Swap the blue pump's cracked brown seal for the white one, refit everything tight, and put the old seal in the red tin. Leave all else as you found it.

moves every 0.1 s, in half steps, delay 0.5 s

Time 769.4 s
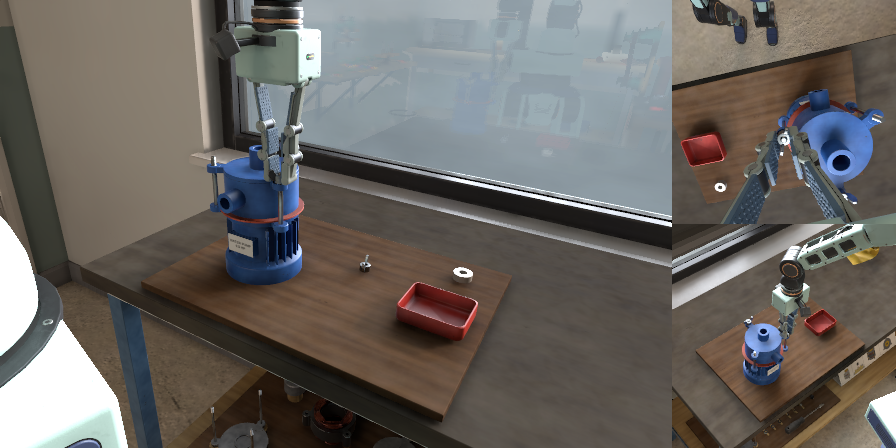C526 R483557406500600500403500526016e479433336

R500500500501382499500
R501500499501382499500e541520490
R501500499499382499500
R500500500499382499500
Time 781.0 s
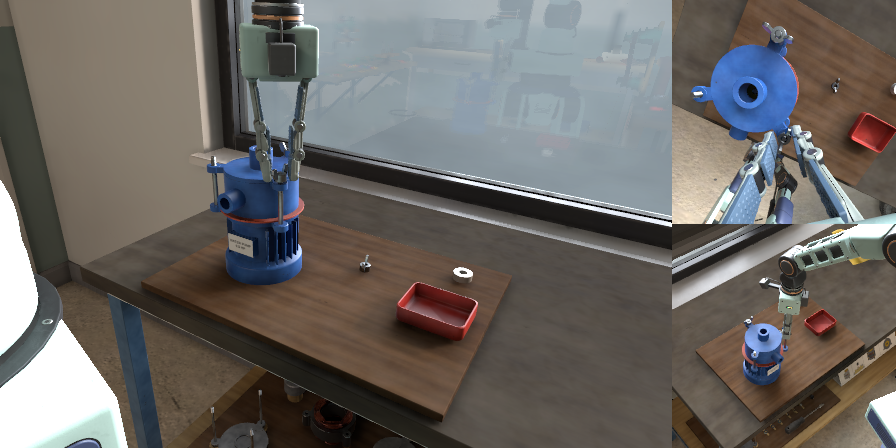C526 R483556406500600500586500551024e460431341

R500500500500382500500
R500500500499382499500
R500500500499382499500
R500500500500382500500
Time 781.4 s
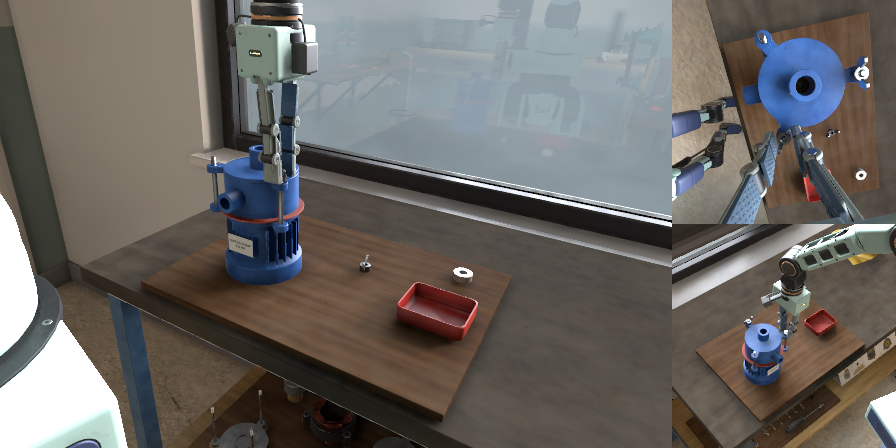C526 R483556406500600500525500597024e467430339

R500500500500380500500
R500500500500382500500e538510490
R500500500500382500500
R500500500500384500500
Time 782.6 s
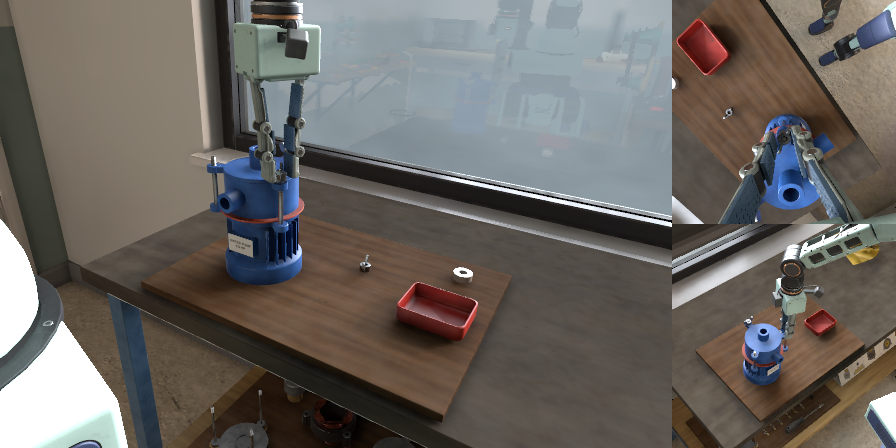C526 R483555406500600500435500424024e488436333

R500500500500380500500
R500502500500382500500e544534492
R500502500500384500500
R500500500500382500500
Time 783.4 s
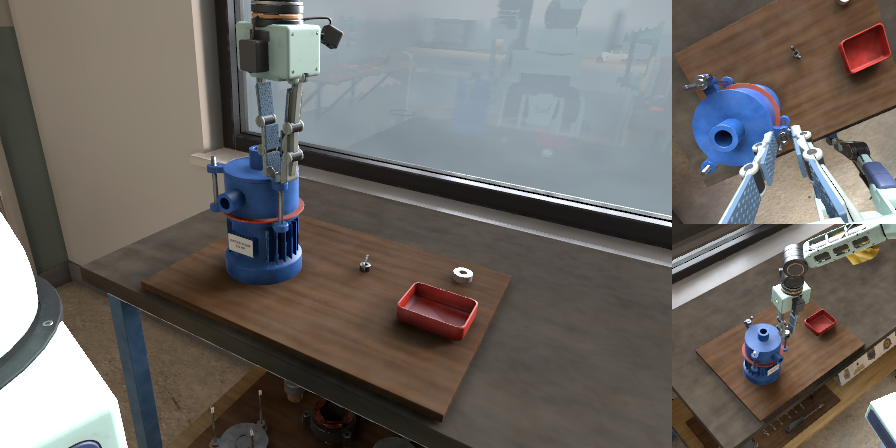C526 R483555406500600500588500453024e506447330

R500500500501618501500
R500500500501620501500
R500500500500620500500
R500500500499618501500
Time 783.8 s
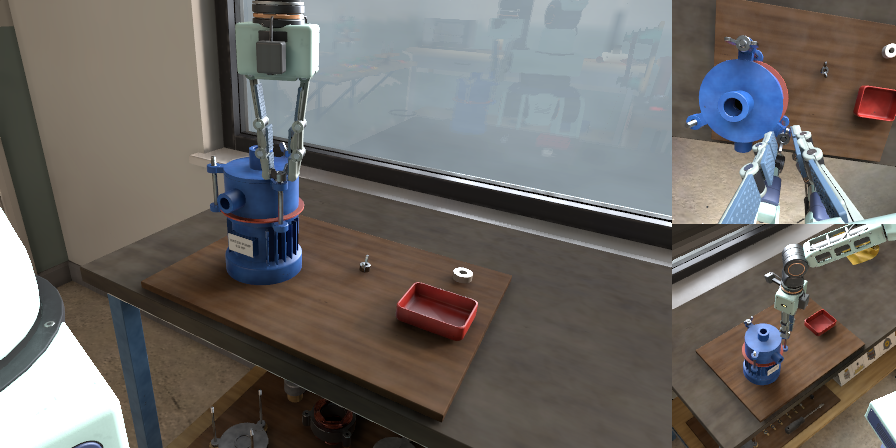C526 R483555406500600500595500469025e508449330

R500498500500618500500
R500498500500618500500e463480506
R499500499501618501500
R500502500501618501500
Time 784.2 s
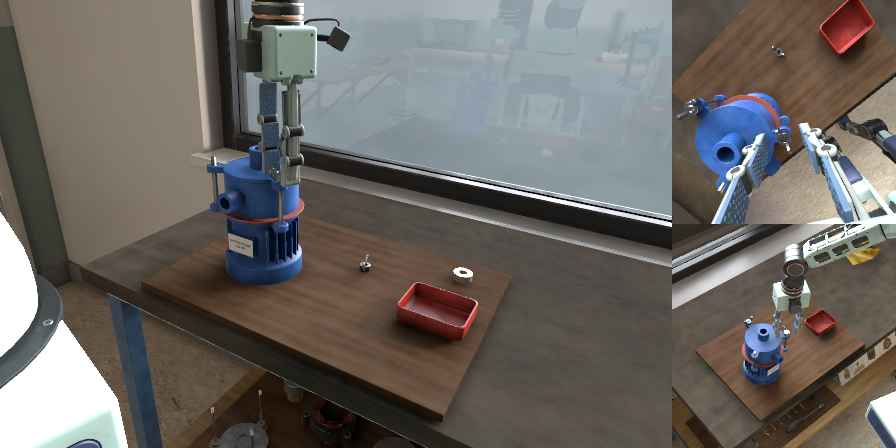C526 R483555406500600500524500403047e499441331

R500500500500616500500
R500498500499616501500
R500500500499610501476
R501500501500570500500
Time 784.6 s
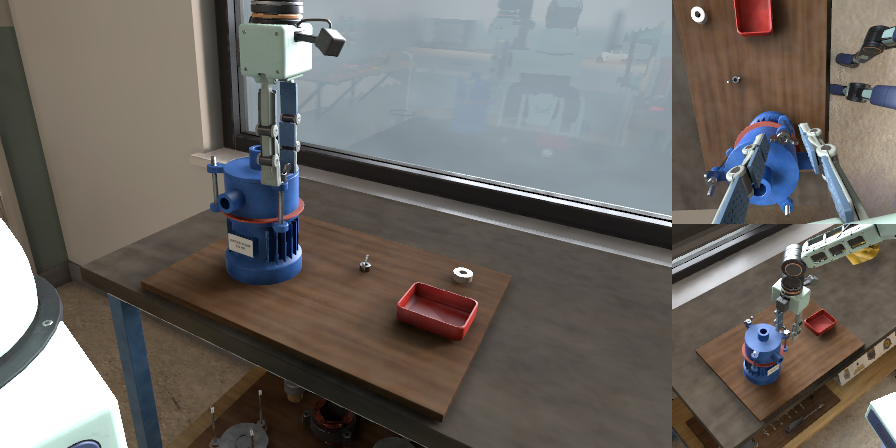C526 R483555406500600500448500415047e490437333

R500500500500524500500
hold
hold
hold
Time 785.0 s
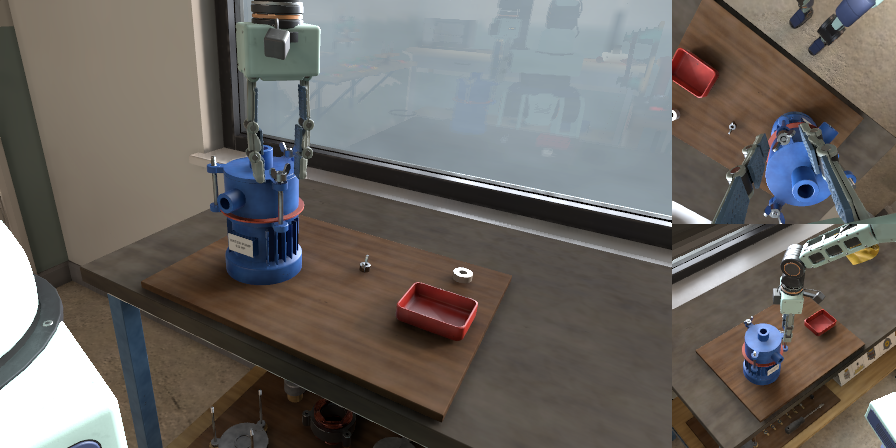C526 R483555406500600500401500485047e482433335

hold
hold
R500500500501452499485
R500500500501406499500
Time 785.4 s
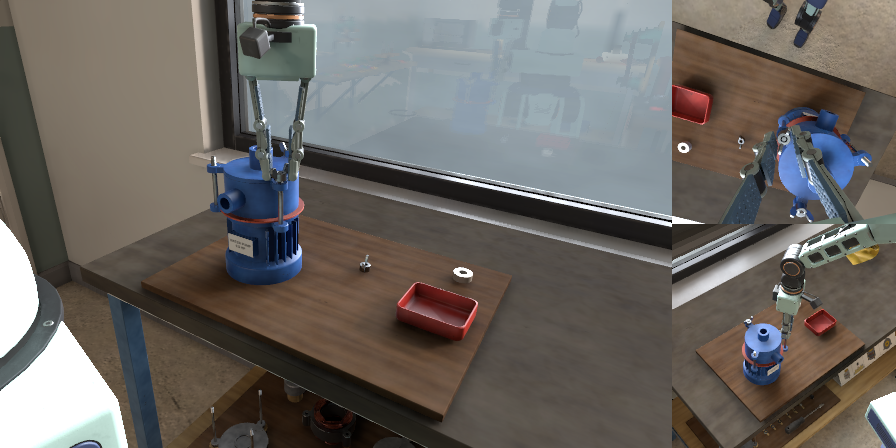C526 R483555406500600500400500496023e481433335

R500500500500388500500e541514492
R500500500499390499500
R500500500500390500500
R500500500500390500500
R500500500500388500500
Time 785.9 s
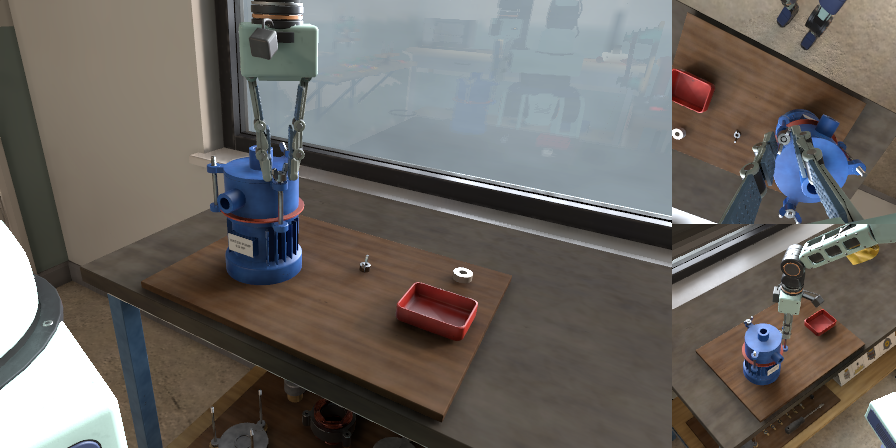C526 R483555406500600501412500452017e484434334

R500500500500398500500e539524491
R500496500500434500500
R500492500
hold
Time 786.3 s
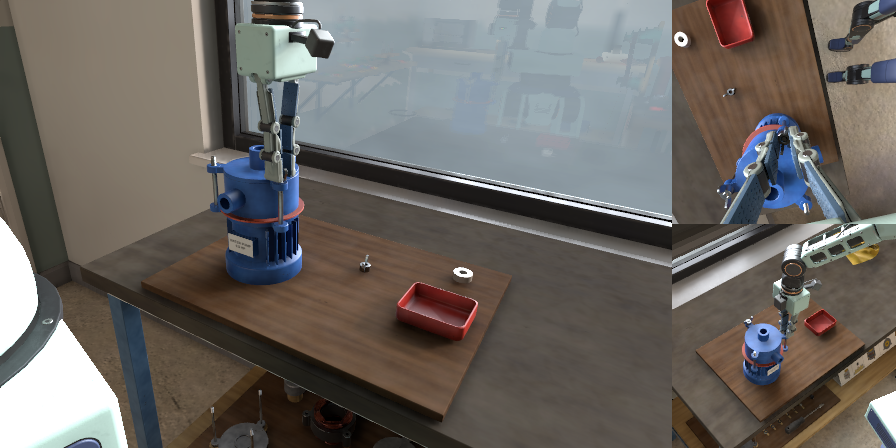C526 R483555406500600500467500406016e492437333

R500498500500500500500
hold
hold
R500486500
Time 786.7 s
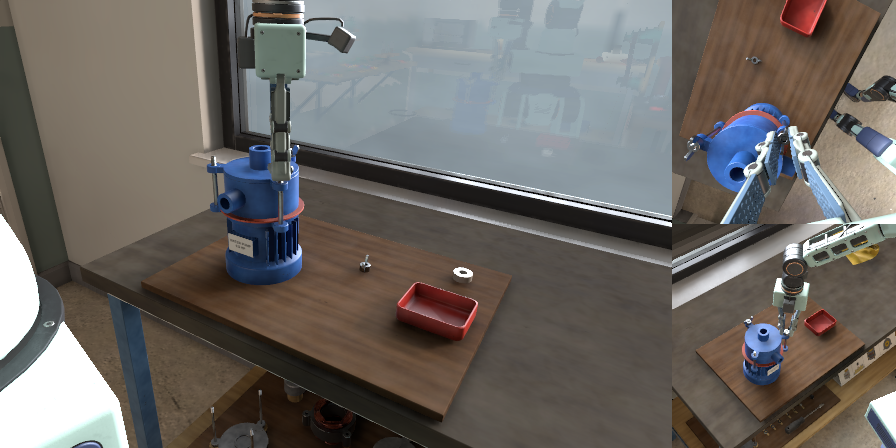C526 R483554406500600500516500401016e497440331

R503472500500502500500
R516462504500508500500
R533468510500514500500
R557502516500526500500
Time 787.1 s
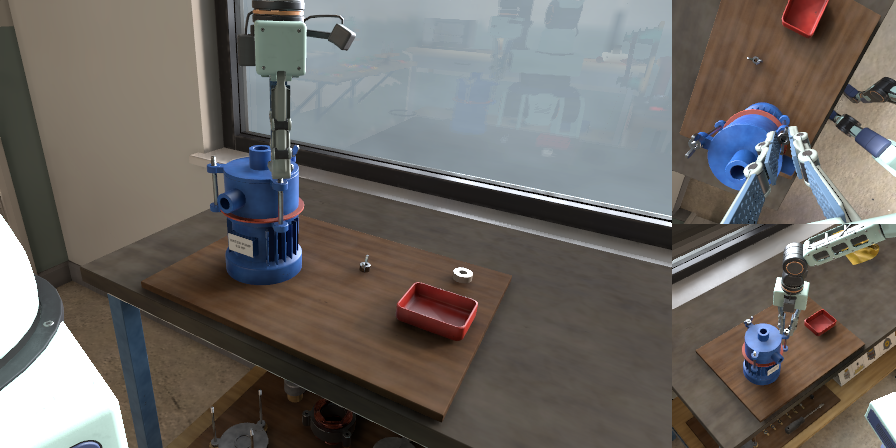C526 R484554406500600500516500401016e497440331

R579540522500534500500
R588562524500538500500
R589572523500540500500
R588574524501540499500
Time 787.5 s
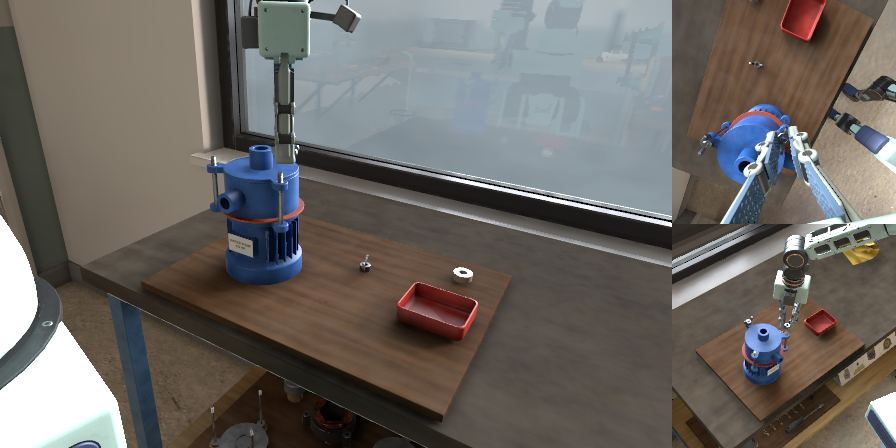C526 R487547407500600501510501401016e496438328

R591576524501540499500
R588576524501538499500
R585578522501538499500
R575586520503534497500
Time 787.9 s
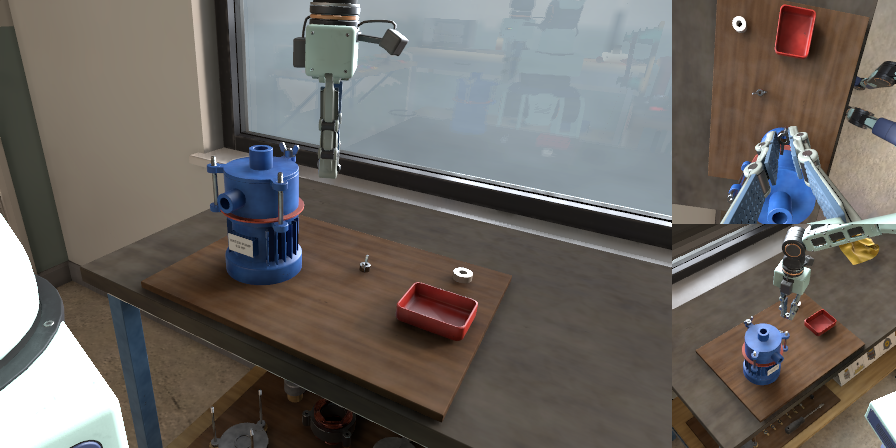C526 R505559412499600499482499402016e503448334

R561594518503526497500e524578529
R538594512501516499500e519572524
R517582505501508499500e509554520
R506560503e504538513
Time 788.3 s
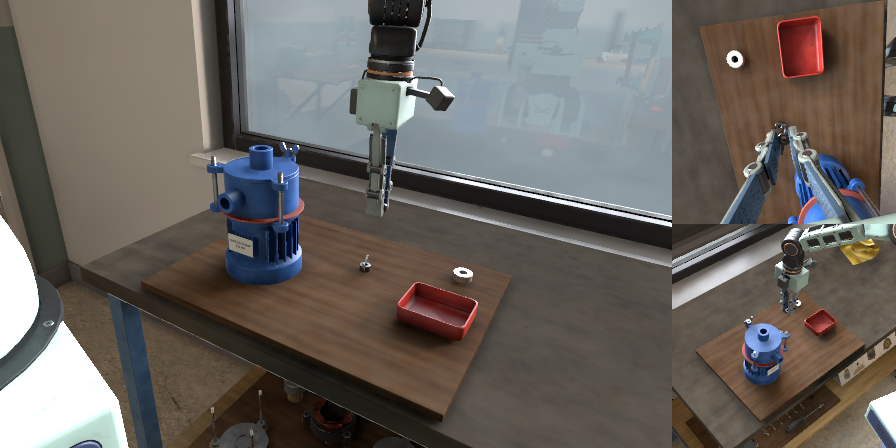C526 R525576416499600499454499411016e510463342

R499536501
R500516500
hold
R500502500
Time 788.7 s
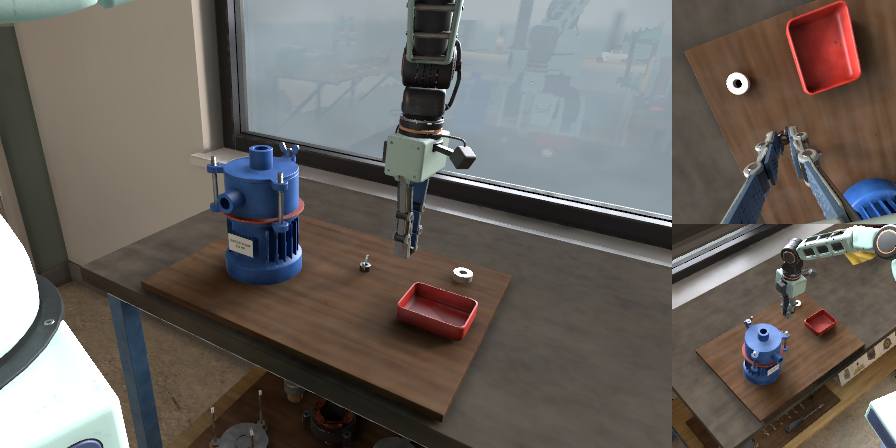C526 R534596419499600500442499419016e514478348

hold
R500502500500502500514
hold
hold
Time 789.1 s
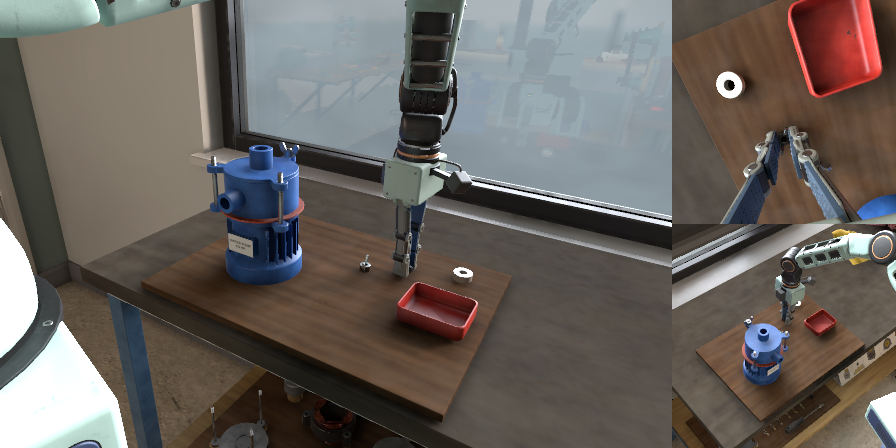C526 R534600419500600500442500418016e515481348

hold
R500496500
R500476500
R500450500500504500500
R497424500500530500500
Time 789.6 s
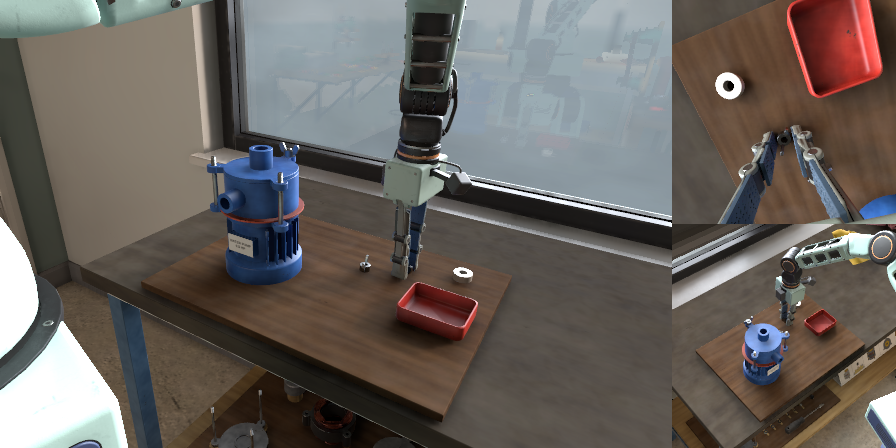C526 R534601419500600500441500419030e515481349

R494406503500562500500
R479396507499588501500
R462398513499604501506
R445406522499610501500
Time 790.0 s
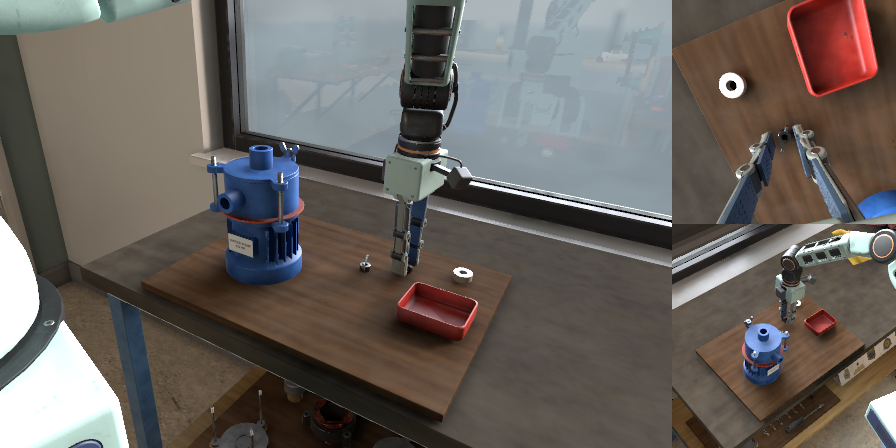C526 R534595419500600500440500420030e514478347

R428412528499612501500
R417426531499610501500e434452514
R407434535500610500500
R400438537500610503500
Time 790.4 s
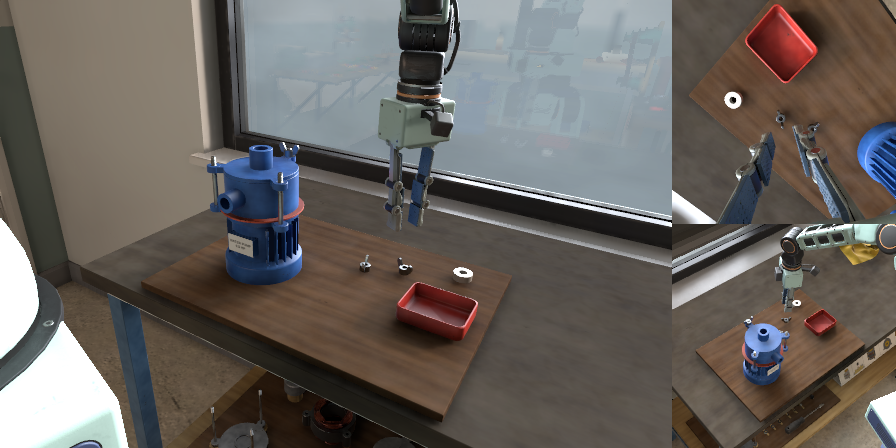C526 R528571421500600500402500479036e506462347

R394440539500608503500
R400446537499604501500
R407454535500598500500
R430480526500586500500
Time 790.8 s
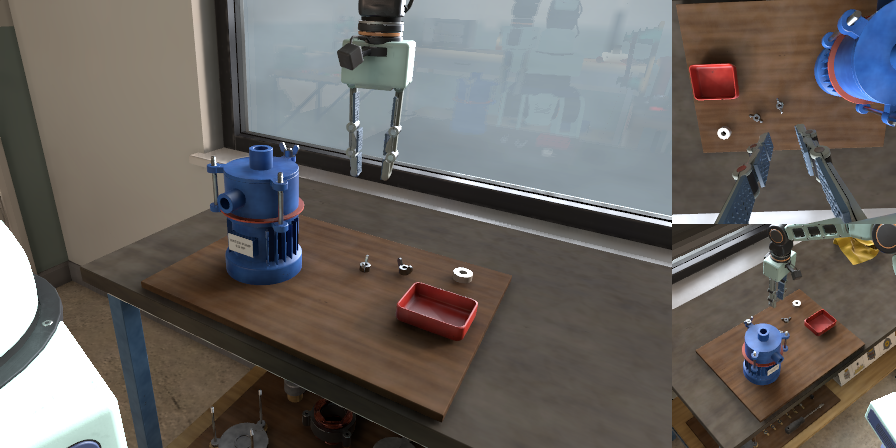C526 R512557427501600500413500550036e491450350

R455506518501572501500
R477524509500554503500
R494526503499534501500
R500516500500518500500
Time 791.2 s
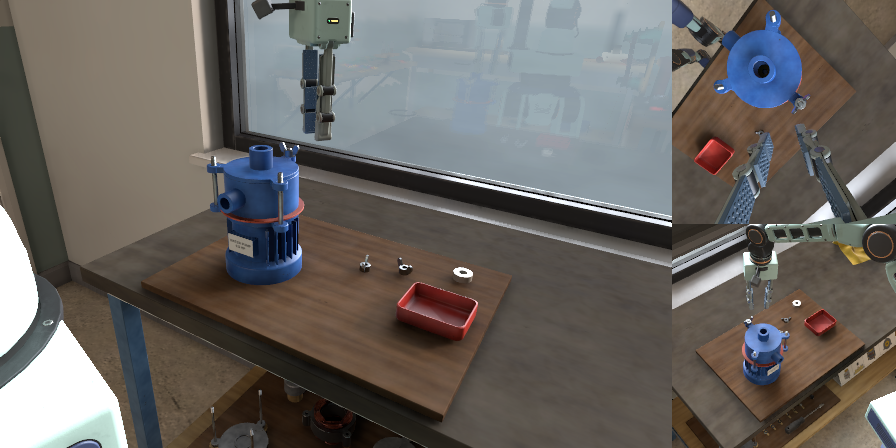C526 R488544436501600500481500598036e474445354

hold
hold
hold
R500518500
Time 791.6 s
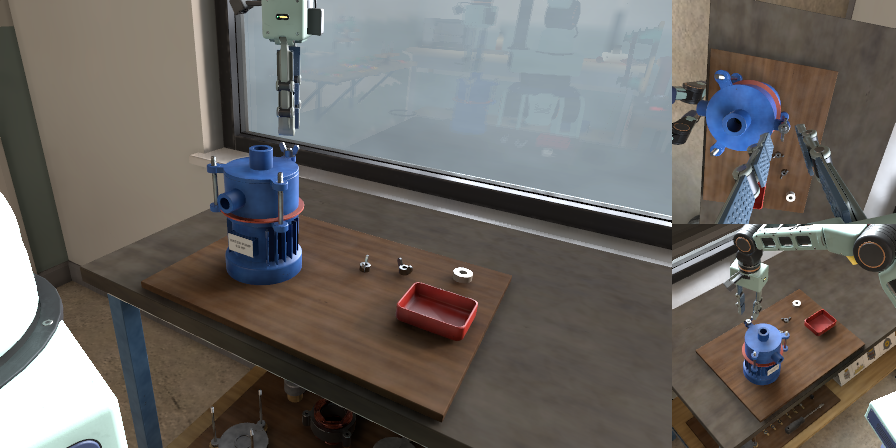C526 R484548438500600500516500599036e469447357

R499536499
R499540499
R499530501500492500472
R500516500500450500500
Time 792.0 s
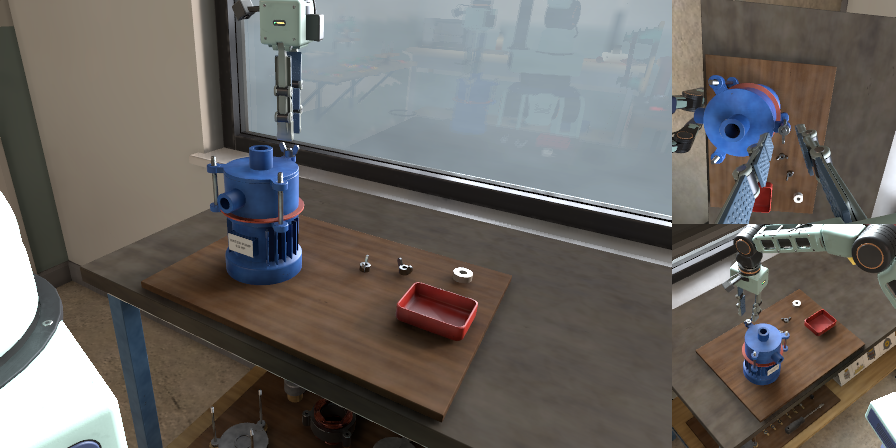C526 R484548438500600500518500598036e469446357

R501506501500406500500e534506494
R503500500501384499500
R501500499501380499500
R500500500500382500500
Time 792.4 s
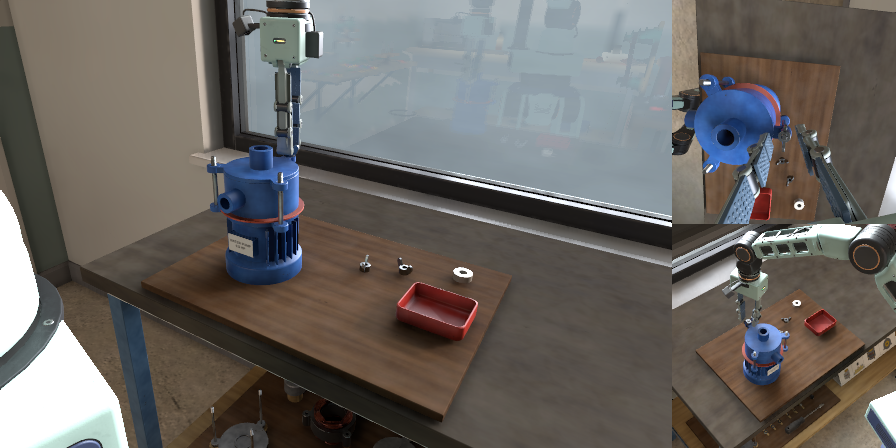C526 R484556438500600500516500599036e469449359

R500500500500380500500
R500498500500384500500
R500498500500382500510
R500498500499382499507
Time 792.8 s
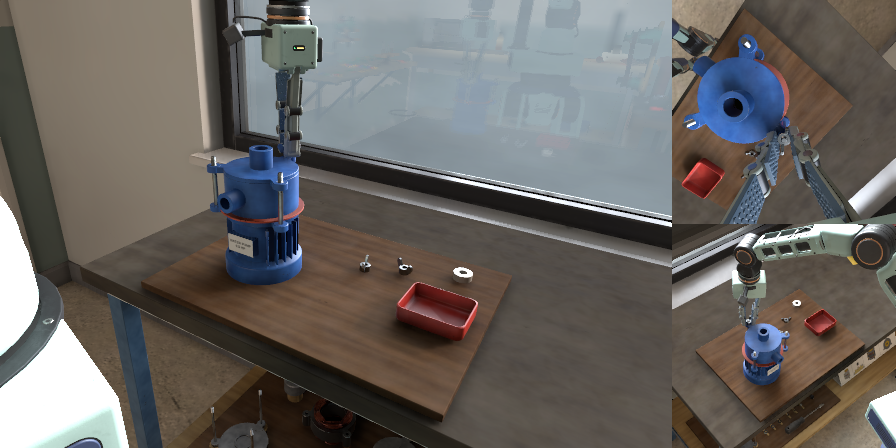C526 R484556438501600500441500581017e476450358

R500500500499384499500e532518495
R500502500500380500500
R500502500500380500500
R500500500500382500500
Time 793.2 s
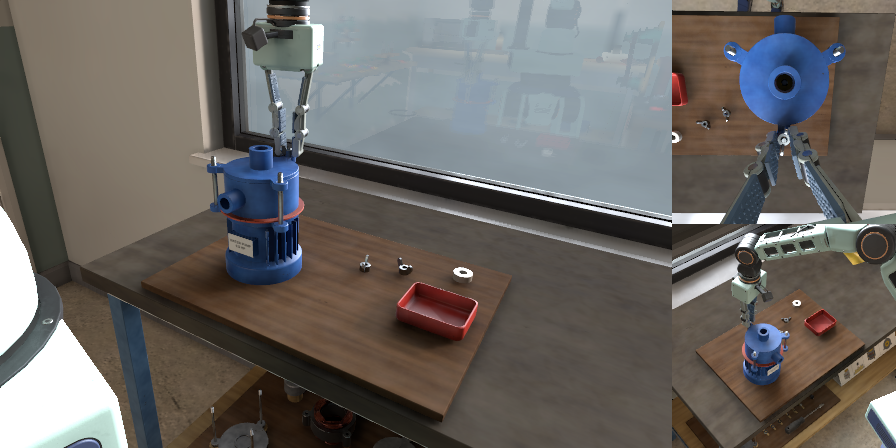C526 R484556438500600500400500493021e482452357

R500500500500380500500
R500500500500382500500
R500500500501380499500
R500500500500384500500e528522494
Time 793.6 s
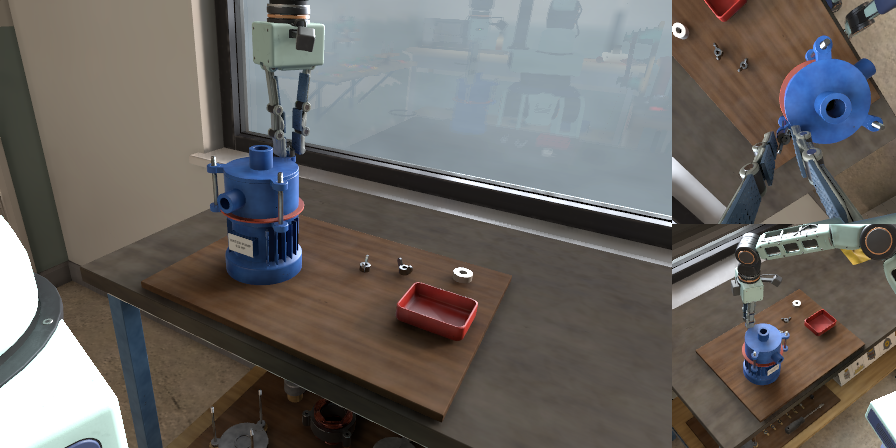C526 R484556438500600500443500418023e489456356

R500500500500384500500
R500502500500382500500
R500500500501380499500
R500500500500382500500e523524497
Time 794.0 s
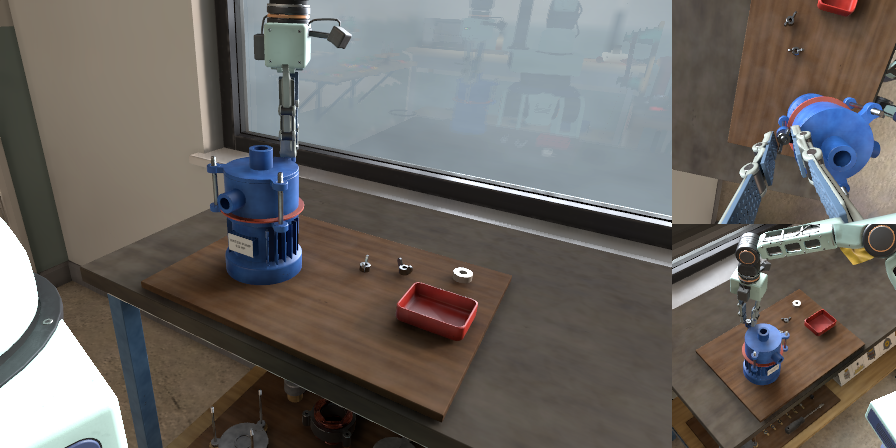C526 R484556438500600500519500402023e494459355

R500500500500398500500
R500502500500480500500
R500502500500570500524
R499500499500612500500e483482500
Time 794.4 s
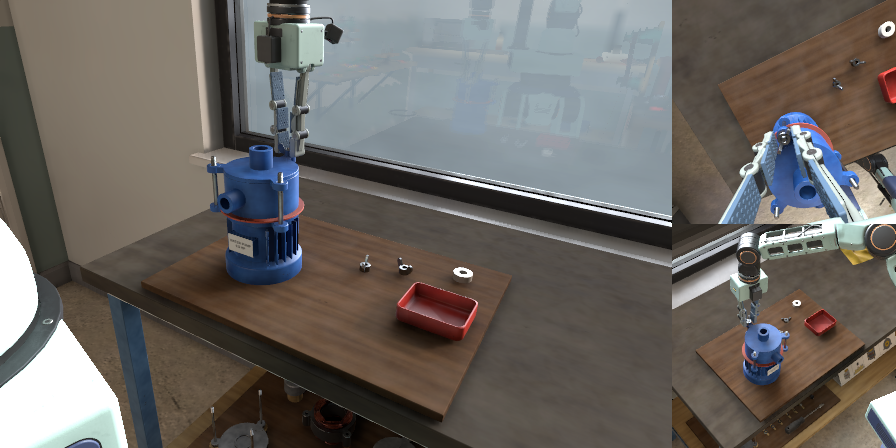C526 R484556438500600500588500453023e499464354

R500498500501616501500
R500500500500618503500
R500498500499620501500
R499500501500620500500
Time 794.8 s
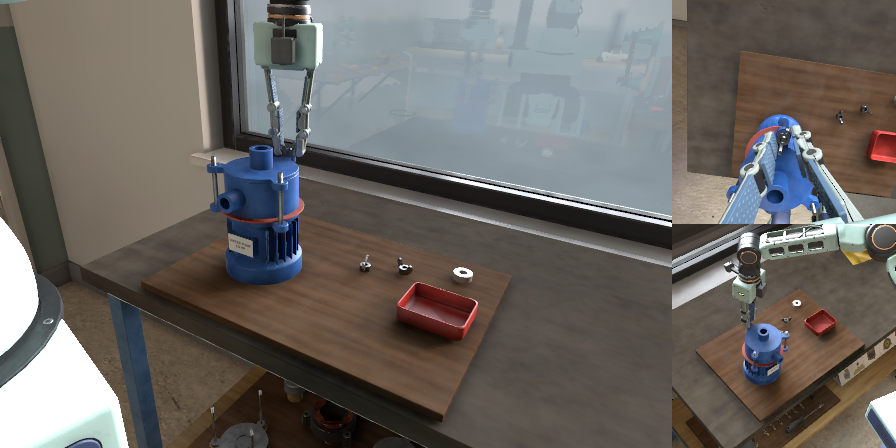C526 R484556438500600500590500457029e500465354

R499500501500620500500
R500500500500620500500
R500500500500620500500e480486503
R500498500499618501500
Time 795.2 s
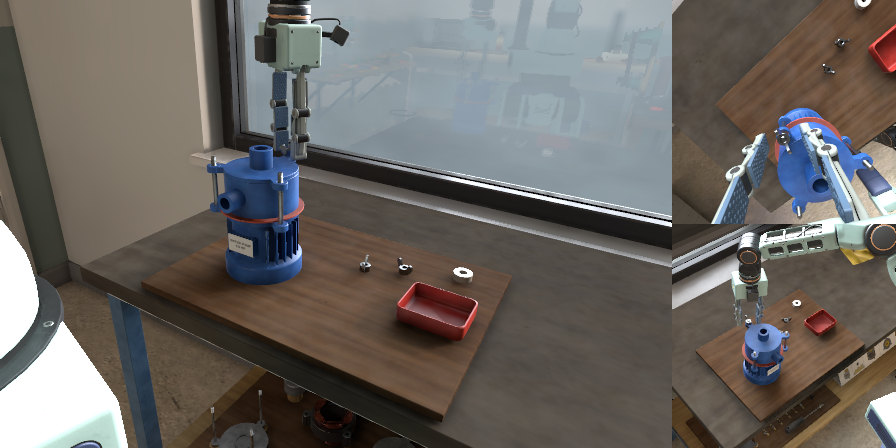C526 R484556438500600500535500406047e495461355

R501500499500618503500
R500500500501618501500
R499500499500616500500
R500500500500616500500
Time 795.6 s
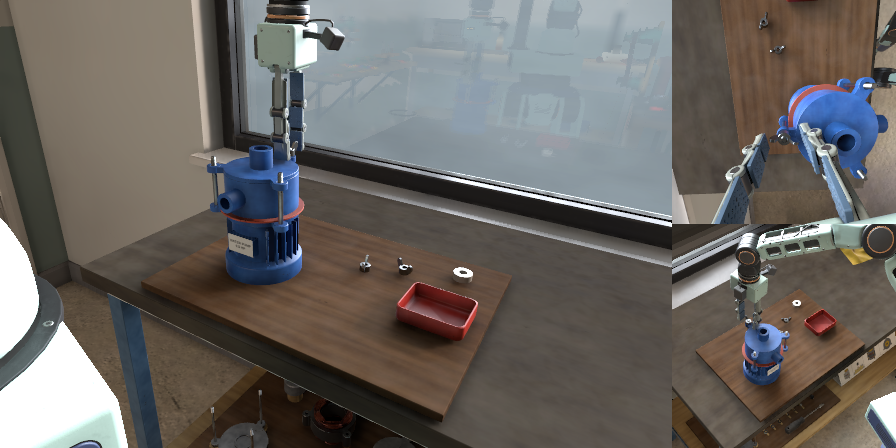C526 R484556438500600500448500415047e490456355

R501500501499616501500
R500500500499620501500
R500500500500618500500
R499500499500616500500
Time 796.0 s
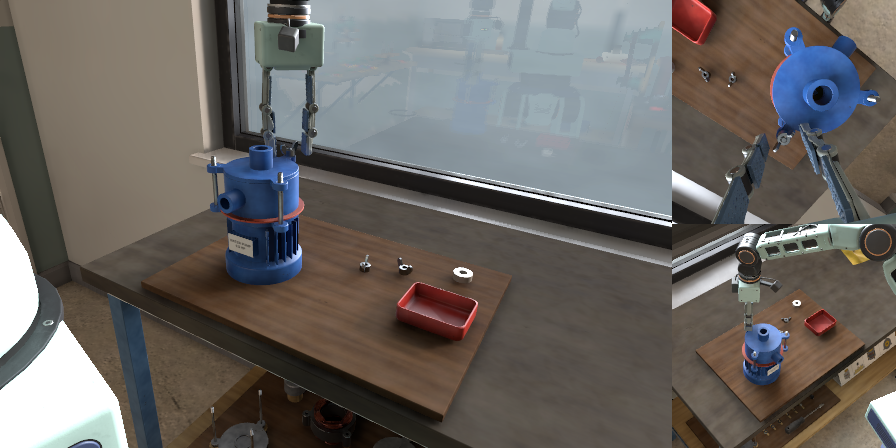C526 R484556438500600500401500488047e484453356

R500500500500618500500
R500500503500620500500e476496505
R499500501501618501500
R500500500501618501500
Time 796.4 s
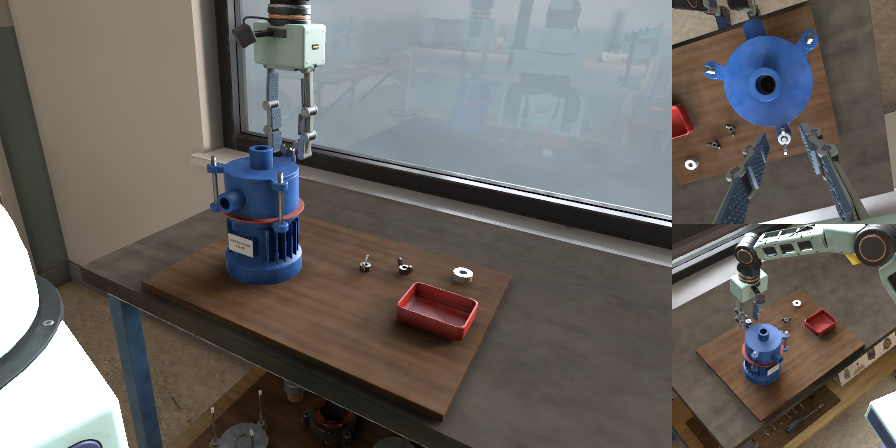C526 R484556438500600500428500570047e477450358

R500498500499616501500
R500500500499618501500
R500502500500618500500
R500500500500620500500
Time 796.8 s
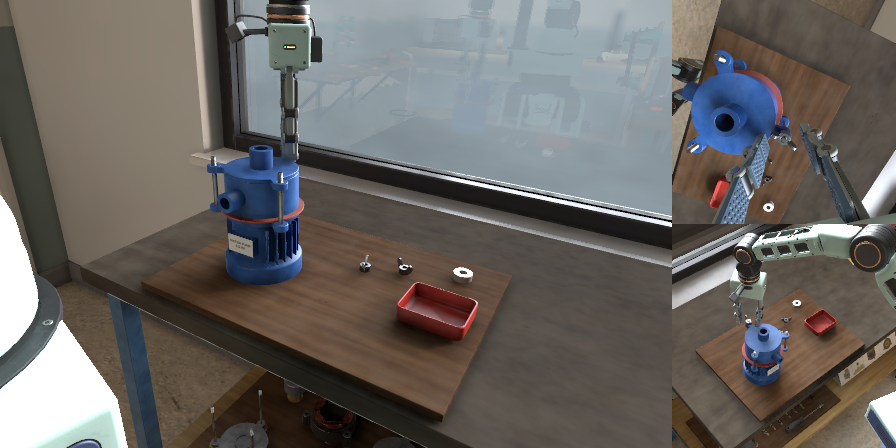C526 R484556438500600500511500599047e471449359

R499500499500612500476
R501500499500568500500
hold
R500500500
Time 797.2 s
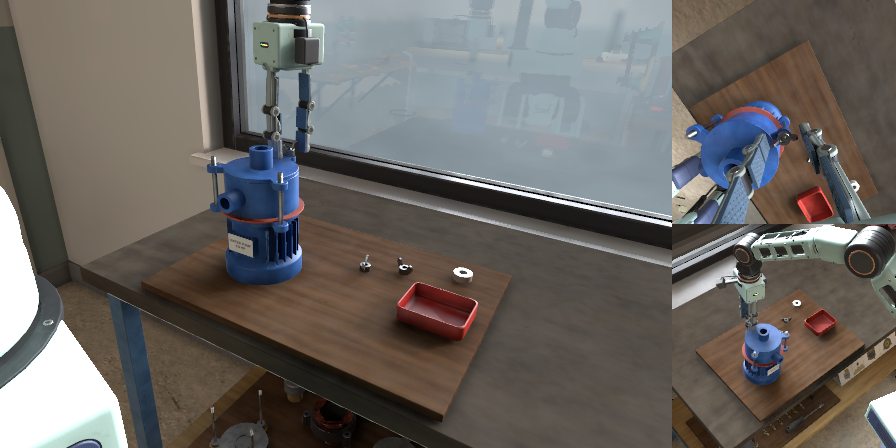C526 R484556438500600500584500555047e464449361

hold
hold
R500500500500450500500
R500500500500400500500
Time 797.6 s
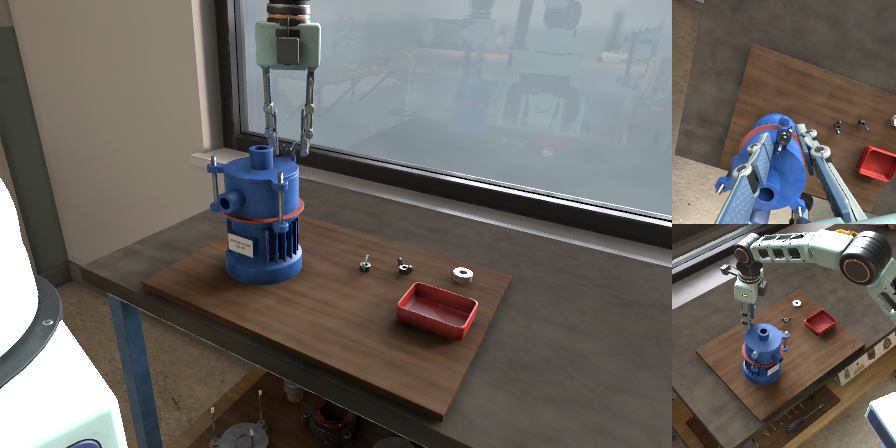C526 R484556438500600500600500504024e460449362

R500500500500382500500
R500500500500380500500e537500491
R500500500501382499500
R500500500501384499500
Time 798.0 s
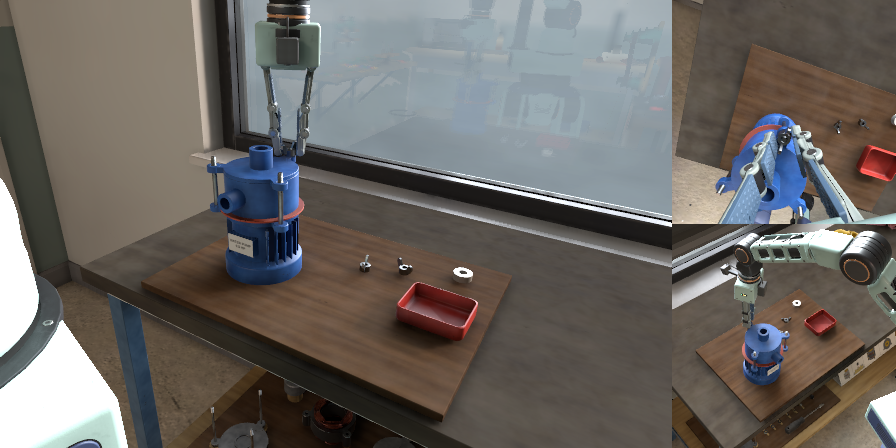C526 R484556438500600500598500519024e461449361

R500500500500382500500
R500500500499380499500
R500500500500380500500
R500500500500382500500
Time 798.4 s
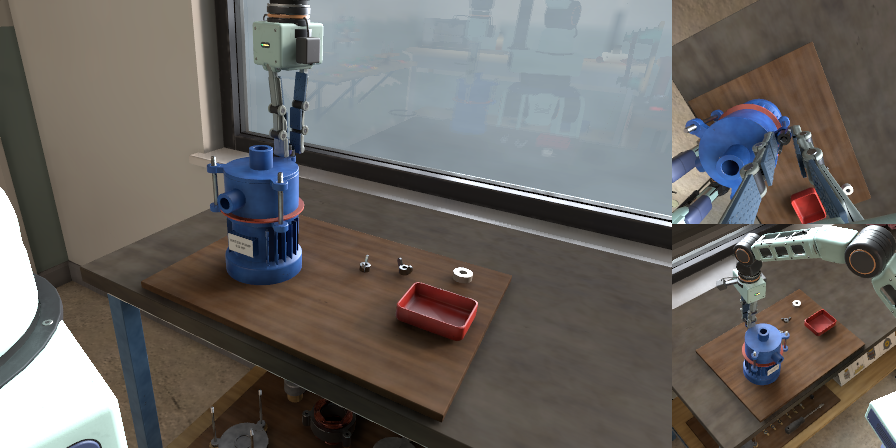C526 R484556438500600500546500589024e468449360

R500500500500382500500e537510494
R500500500500382500500
R500500500500384500500
R500500500500382500500
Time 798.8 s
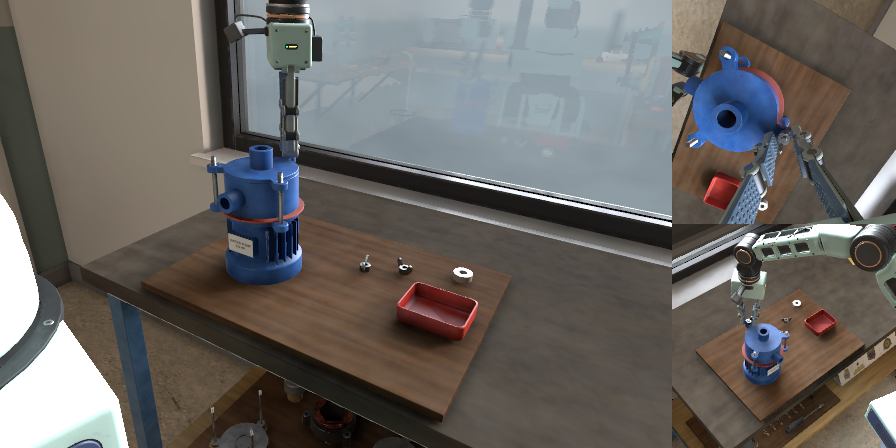C526 R484556438500600500459500591024e474450358

R500500500500380500500
R500500500500380500500
R500500500501380499500
R500500500501380499500e532518495
